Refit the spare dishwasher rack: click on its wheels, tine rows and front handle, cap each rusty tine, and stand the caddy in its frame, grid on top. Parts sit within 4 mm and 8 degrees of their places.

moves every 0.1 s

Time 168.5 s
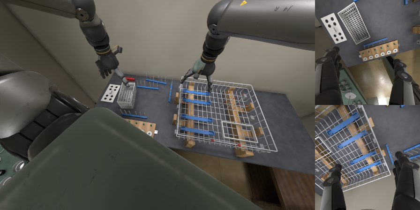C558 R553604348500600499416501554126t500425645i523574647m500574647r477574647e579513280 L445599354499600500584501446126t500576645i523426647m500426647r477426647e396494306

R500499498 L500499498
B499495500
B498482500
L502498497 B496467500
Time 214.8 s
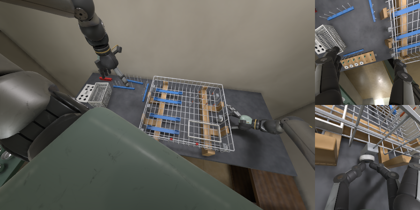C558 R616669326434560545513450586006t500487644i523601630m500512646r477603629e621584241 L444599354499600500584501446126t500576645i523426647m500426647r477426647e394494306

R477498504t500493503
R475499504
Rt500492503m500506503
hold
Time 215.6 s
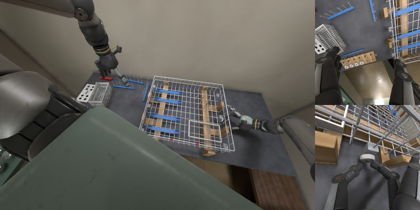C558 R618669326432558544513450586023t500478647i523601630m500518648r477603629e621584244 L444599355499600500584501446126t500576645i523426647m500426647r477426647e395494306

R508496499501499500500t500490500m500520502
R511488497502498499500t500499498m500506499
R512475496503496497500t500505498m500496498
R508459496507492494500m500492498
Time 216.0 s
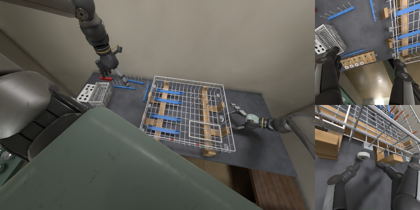C558 R623661325432559543507446584037t500473645i523601630m500527647r477603629e622580246 L445599355499600500584501446126t500576645i523426647m500426647r477426647e395494306

R503446498511488492500
R497438498512486491500e521466475
R489439498512486491500
R475446497512486491500
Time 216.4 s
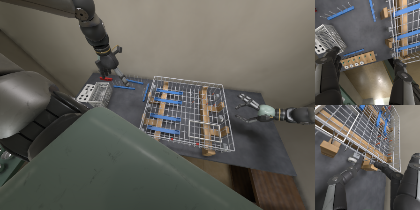C558 R620636325432561541482433572031t500475645i523601630m500523646r477603629e632567234 L444599355499600500584501446126t500576645i523426647m500426647r477426647e395494306

R461457495512485491500
R449474493512485491500
R440490493513485492500
R436499492513485492500e502506490
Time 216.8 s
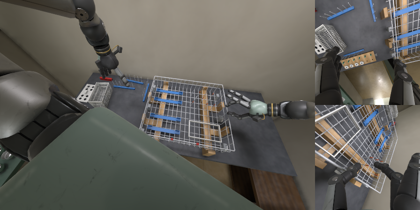C558 R597627322432564537458425551031t500475645i523601630m500523646r477603629e635565222 L445599355499600500584501446126t500576645i523426647m500426647r477426647e395494307

R437501492512484492500
R437503492513484492500
R437504492513485493500
R437505492513485493500
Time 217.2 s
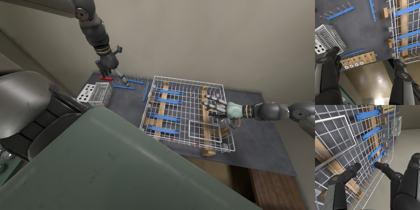C558 R570629319432566533439425524031t500475645i523601630m500523646r477603629e635568222 L445599355499600500584501446126t500576645i523426647m500426647r477426647e396494306

R439505492512485493500
R443505492511485493500
R451503493510487494500e493505520
R461503494508490496500e494503517
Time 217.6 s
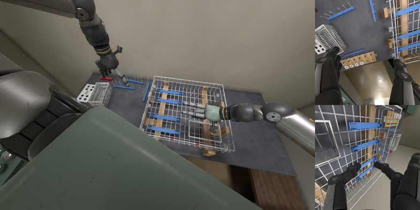C558 R546632316432568529429429498031t500475645i523601630m500523646r477603629e632572230 L445599355499600500584501446126t500576645i523426647m500426647r477426647e396494306

R474502495506493497500
R487501497
hold
hold
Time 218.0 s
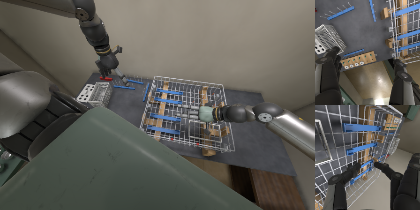C558 R541632316432568529428431493031t500475645i523601630m500523646r477603629e631573233 L445599355499600500584501446126t500576645i523426647m500426647r477426647e396494306

R501499498
hold
B496506500
R500499499 B490518500
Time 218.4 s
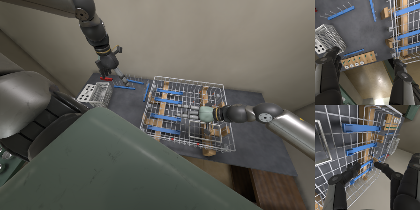C558 R541632316432567529428431493031t500475645i523601630m500523646r477603629e630573233 L444599355499600500584501446126t500576645i523426647m500426647r477426647e395494306

B483530500
B477539501
B472547501
B470552501
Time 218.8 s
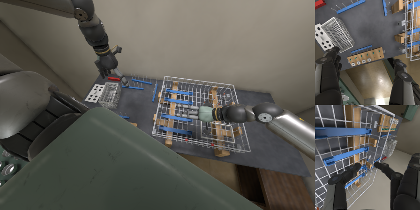C558 R540632315432568529428431493031t500475645i523601630m500523646r477603629e634573233 L444599354499600500584501446126t500576645i523426647m500426647r477426647e398494306

B470552500
B473547500
B476541501
B480533501
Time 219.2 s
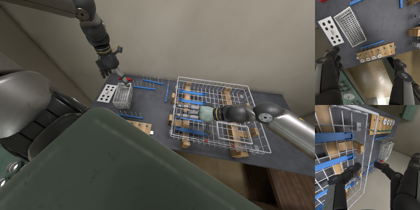C558 R542632316432568529428431493031t500475645i523601630m500523646r477603629e634573232 L445599355499600500584501446126t500576645i523426647m500426647r477426647e399494306

B487522500
B494510500
hold
hold
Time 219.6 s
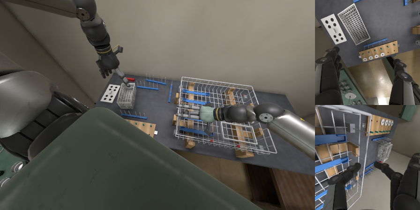C558 R542632316432568529428431493031t500475645i523601630m500523646r477603629e632573232 L446599355499600500584501446126t500576645i523426647m500426647r477426647e397494307

hold
hold
hold
hold
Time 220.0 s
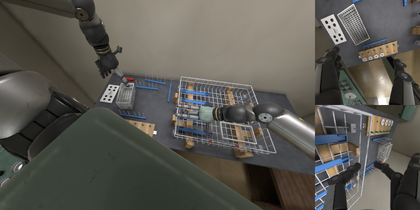C558 R541632316432568529428431493031t500475645i523601630m500523646r477603629e631573233 L445599355499600500584501446126t500576645i523426647m500426647r477426647e396494306

hold
hold
hold
R488496497504495498500t500499500m500501500
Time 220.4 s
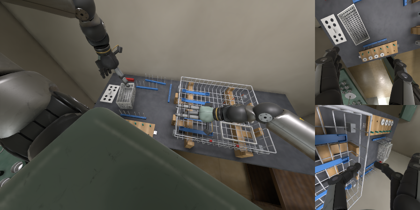C558 R541632316432568529428431492031t500475645i523601630m500523646r477603629e631573233 L445599355499600500584501446126t500576645i523426647m500426647r477426647e396494307

R472492494508490496500t500495500m500505500
R457490492511485494500t500492500m500508500
R447489491514482492500t500491500m500509500
R441490490516479491500t500494500m500506500
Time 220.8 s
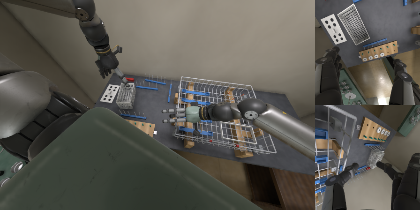C558 R521628313433570525427443462045t500468645i523601630m500531647r477603629e626573243 L445599355499600500584501446126t500576645i523426647m500426647r477426647e396494307

R439492490517478492500
R441497490517478493500e469497544
R441504489516477492500
R443515490517477493500
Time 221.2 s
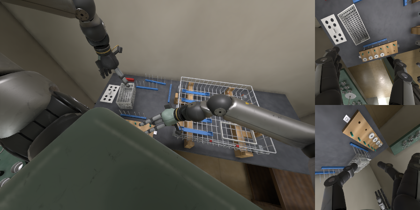C558 R495629309434572519442466426049t500466645i523601630m500533647r477603629e613573263 L445599355499600500584501446126t500576645i523426647m500426647r477426647e396494306

R447526491517478494500
R454535491516478494500
R459541492516478494500
R462545494515479495500
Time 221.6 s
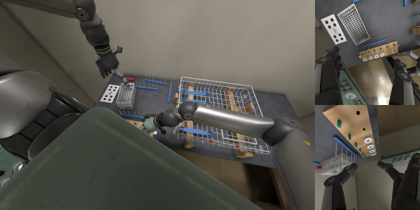C558 R475646306434574514469490405049t500466645i523601630m500533647r477603629e595580274 L445599355499600500584501446126t500576645i523426647m500426647r477426647e396494306

R463545495513481496500
R469540498508489497500e465516509
R476533500503497499500e471516504
R486525501e482514500
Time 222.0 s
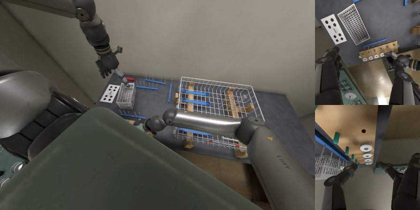C558 R462663306435575511483500401049t500466645i523601630m500533647r477603629e580587278 L445599354499600500584501446126t500576645i523426647m500426647r477426647e397494306

R494517500
R500507499
R501502498
hold
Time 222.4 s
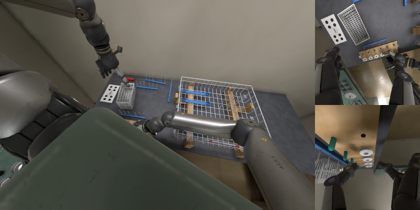C558 R461666306435575512483500402049t500466645i523601630m500533647r477603629e577590278 L445599355499600500584501446126t500576645i523426647m500426647r477426647e396494306

R500499499
hold
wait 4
R501500499
hold
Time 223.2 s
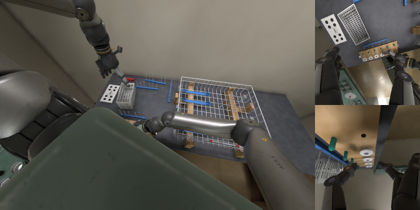C558 R461666306435575512482500402049t500466645i523601630m500533647r477603629e578590278 L445599355499600500584501446126t500576645i523426647m500426647r477426647e396494306

hold
hold
R500510499t500501500m500499500
R499521499t500505499i500500499m500493499r500498502
R499522499t500501500i500501499m500499500r500500501
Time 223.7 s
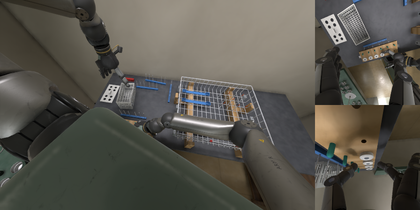C558 R461671306435575512482500402047t500467645i523601631m500531646r477602629e576592277 L445599355499600500584501446126t500576645i523426647m500426647r477426647e396494306

R499517499t500503500m500496500
R500509498t500507499i500501499m500491498r500496503
Rt500503500i500503497m500497500r500499500
Rt500504500m500496500r500502498
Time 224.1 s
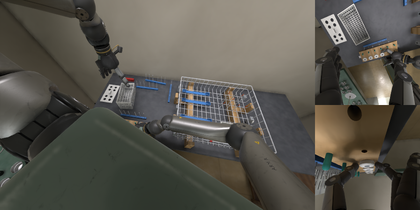C558 R461675306435575512482501402037t500470644i523599632m500525645r477598633e575595276 L445599355499600500584501446126t500576645i523426647m500426647r477426647e396494306

Rt500504500m500502501
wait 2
Rt500504500
Rt500504500
hold
Rt500505500
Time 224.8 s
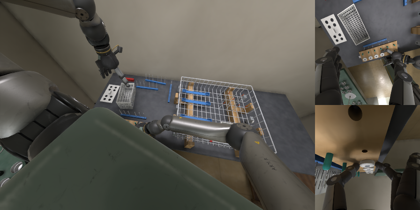C558 R461675306435575513482501402037t500472645i523599632m500526646r477600631e575595276 L445599355499600500584501446126t500576645i523426647m500426647r477426647e396494306

hold
Rt500505500
Rt500503499i500503497m500496499
Rt500508498i500501499m500489497r500500499
Rt500512496i500498502m500482494r500497503
Rt500514496i500495504m500482495r500494505
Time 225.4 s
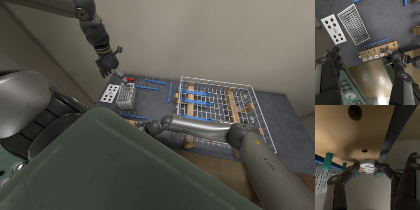C558 R461675306435575513482501402032t500473645i523597634m500523645r477597634e575595276 L445599355499600500584501446126t500576645i523426647m500426647r477426647e396494306

Rt500514496i500494505m500483495r500494505
Ri500494505r500494505
Ri500495504r500495504
hold
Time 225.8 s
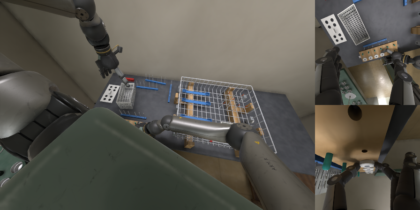C558 R461675306435575512482501402032t500473645i523591639m500523646r477591639e575595276 L445599355499600500584501446126t500576645i523426647m500426647r477426647e396494306

Rt500513497i500498502m500485496r500498501
R501501498t500511497m500487496
R501500498t500510497m500489497r500499501
R501496498t500509498i500499501m500490497r500496502
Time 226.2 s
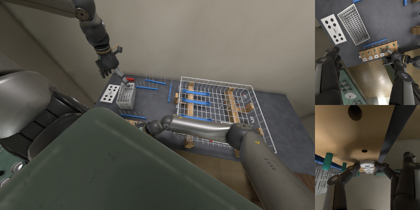C558 R461675306435575512482501402032t500474645i523589640m500524646r477589640e575595276 L445599355499600500584501446126t500576645i523426647m500426647r477426647e396494306

R501492498t500508498i500497502
R500486499t500506498m500493498r500498501
R501483498t500504499i500501499m500496499r500498501
R505478497t500503499i500504497m500497499r500500499
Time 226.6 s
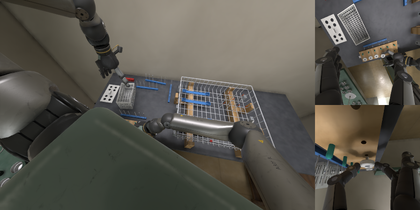C558 R461669306435575512482500402033t500474645i523587641m500525646r477585642e577592277 L445599355499600500584501446126t500576645i523426647m500426647r477426647e397494306

R511473498499501501500i500505496r500502499
R523467500497504501500i500503498r500504497
R535462502494508502500i500500499r500504497e534479496
R542460507488516504500e540480490
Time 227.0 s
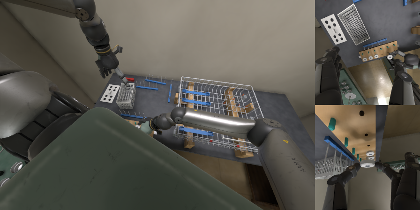C558 R473654307435574513473493404034t500474645i523590639m500525646r477588640e588585276 L445599355499600500584501446126t500576645i523426647m500426647r477426647e397494306

R544462510482523506500t500504499m500494499r500502499e538485485
R545463513479526506500i500499501m500493499r500500501
R546463515478527507500t500505499i500497502m500492498r500498502
R548466516478527507500t500506499i500496503m500491498r500495503
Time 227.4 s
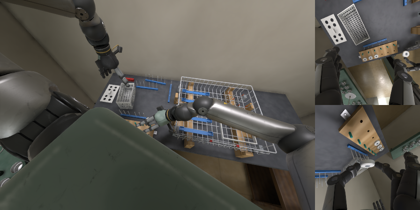C558 R493638313433573517441462429033t500474645i523588640m500525646r477588640e605579268 L445599355499600500584501446126t500576645i523426647m500426647r477426647e396494306

R550471516479527508500i500493504m500491498
R552477516479526508500i500493504r500496502
R553482517479526508500i500494503m500491498r500495502
R551487517480524508500t500507498i500495502r500495503e520491479
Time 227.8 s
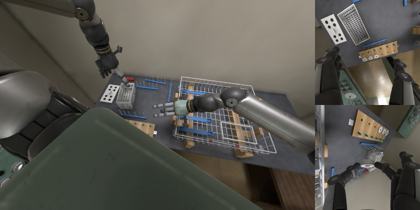C558 R515628321433571521426438473033t500474645i523581644m500525646r477583643e617575257 L445599355499600500584501446126t500576645i523426647m500426647r477426647e396494306

R545493514483520507500r500495503
R534497511487515505500
R524499507491511504500t500504499i500501500m500494499r500499500
R512499503496506502500t500503499i500505498m500496499r500504497
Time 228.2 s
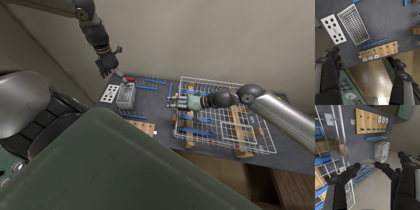C558 R529627326432570523429430501033t500474645i523579644m500525647r477579645e622574250 L445599355499600500584501446126t500576645i523426647m500426647r477426647e396494306

R504499500499502500500i500508496r500508496
Ri500508496m500495499r500509495
Ri500507496r500507496
hold
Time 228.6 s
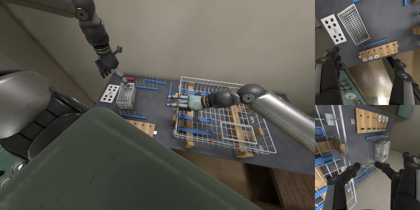C558 R529627326432570523428430501034t500474645i523588640m500525647r477588640e623573250 L445599355499600500584501446126t500576645i523426647m500426647r477426647e396494306

hold
Ri500502499r500502499 B502498500
B507494500
B515487500
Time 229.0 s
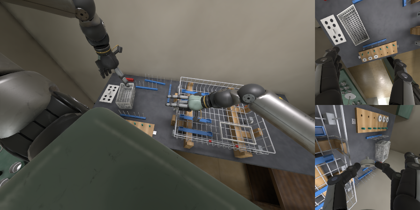C558 R530627326433570523428431501034t500474645i523590639m500525647r477590638e623574250 L445599355500600500584501446126t500576645i523426647m500426647r477426647e397494307

B523479500
B530472500
B536467500
B541463500
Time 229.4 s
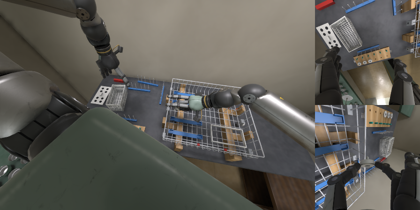C558 R530627326432570523428430501034t500474645i523590639m500525647r477591638e620573249 L445599355499600500584501446126t500576645i523426647m500426647r477426647e394494306

B545459500
B548456500
B549456500
B549456500
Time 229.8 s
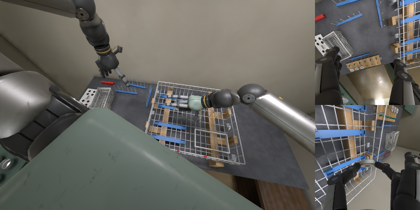C558 R529627326432570523428430501034t500474645i523590639m500525647r477591638e619573249 L445599355499600500584501446126t500576645i523426647m500426647r477426647e392494305

B548456500
B545459500
B541463500
B536467500
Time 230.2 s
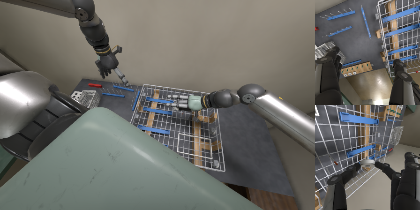C558 R528627326432570523428430501034t500474645i523590639m500525647r477591638e619573249 L444599354499600500584501446126t500576645i523426647m500426647r477426647e392494305

B530472500
B524478499
B516485500
B509492500
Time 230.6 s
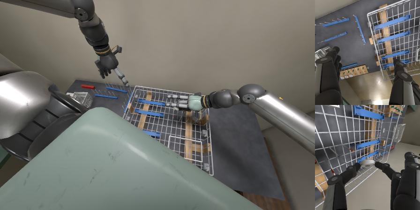C558 R528627326432570523429430501034t500474645i523590639m500525647r477591638e620573249 L444599354499600500584501446126t500576645i523426647m500426647r477426647e393494305

hold
hold
hold
hold
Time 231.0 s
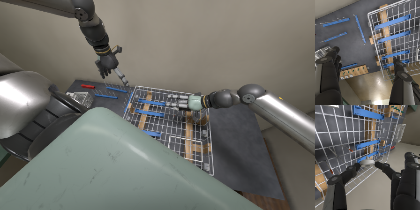C558 R529627326432570523428430501034t500474645i523590639m500525647r477591638e623573250 L445599355499600500584501446126t500576645i523426647m500426647r477426647e397494306

hold
hold
hold
hold
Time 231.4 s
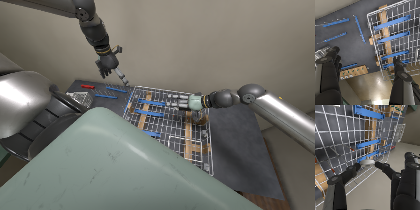C558 R529627326432570523428430501034t500474645i523590639m500525647r477591638e622573250 L445599355499600500584501446126t500576645i523426647m500426647r477426647e396494306

hold
hold
R515496502496505502500
R531493506490512504500
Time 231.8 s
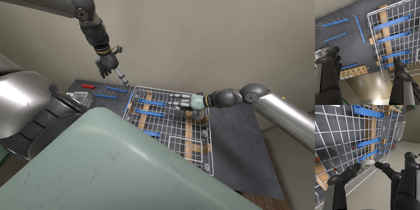C558 R534626327432570524430429508034t500474645i523590639m500525647r477591638e624573249 L445599355499600500584501446126t500576645i523426647m500426647r477426647e396494306

R547491509485518507500
R556490511482521509500
R562491512480523510500
R564493514479524510500
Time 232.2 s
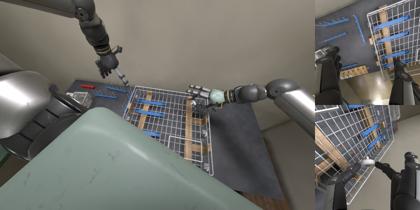C558 R558622333431568527449429549034t500474645i523590639m500525647r477591638e627571242 L445599355499600500584501446126t500576645i523426647m500426647r477426647e396494306

R564500514479524510500
R563507514479524510500m500493498
R561518513479523510500i500499500m500492498r500498501
R556529511479523511500m500493498
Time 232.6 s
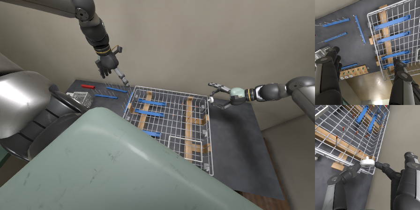C558 R585627339431566530484446582033t500474645i523590639m500525646r477590639e628569243 L445599355499600500584501446126t500576645i523426647m500426647r477426647e396494306

R548540510479523511500t500504499i500498501m500493498r500497501
R540548509481522510500t500505499i500497502m500492498r500497502e482506529
R527556508486515507500t500506499i500495503m500491498r500496502e473506536
R515560507493508503500i500493504m500490497r500495503e465513540
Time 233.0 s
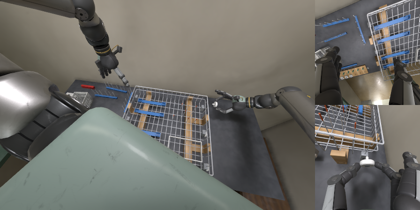C558 R600649344430563532514468594033t500474645i523586641m500524646r477586641e619572255 L444599355499600500584501446126t500576645i523426647m500426647r477426647e395494306

R501554507498504500500i500494503r500493503e464520533
R492545505i500494503r500494503e468522523
R489533502t500507498e475519514
R491520500e483513509
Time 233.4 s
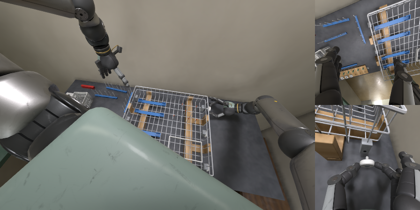C558 R598667346430564533516469594033t500473645i523580644m500524646r477580644e607580265 L445599354499600500584501446126t500576645i523426647m500426647r477426647e396494306

R495508499t500506499i500498501m500493498e491506505
R498502498t500504499i500502499m500496499r500502499e496502502
Rt500503499i500506497r500506497e498501501
R499499498i500508496r500508496
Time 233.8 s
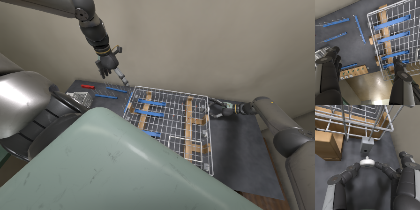C558 R597669347431564533516469594033t500473645i523582643m500525646r477582643e604582266 L445599354499600500584501446126t500576645i523426647m500426647r477426647e396494306

Ri500508496r500508496
hold
Ri500504498r500504498
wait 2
R499498497i500502498r500501499
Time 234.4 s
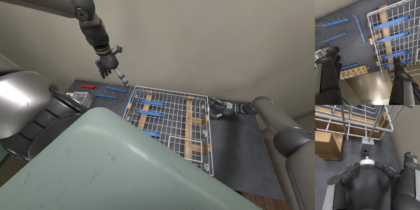C558 R597669347431564533516469594034t500473645i523590639m500525646r477590639e605582266 L445599354499600500584501446126t500576645i523426647m500426647r477426647e396494306

hold
hold
Ri500500499
hold
R498499497500499500500
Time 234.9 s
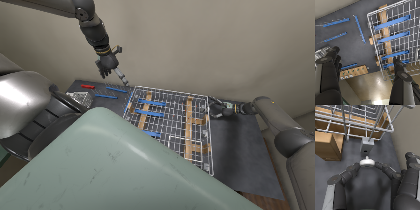C558 R597669346431564533516469594034t500473645i523591638m500525646r477591638e605582266 L445599354499600500584501446126t500576645i523426647m500426647r477426647e396494306

R495498497
R493497497500499501500
R493498496
R494498496501499501500
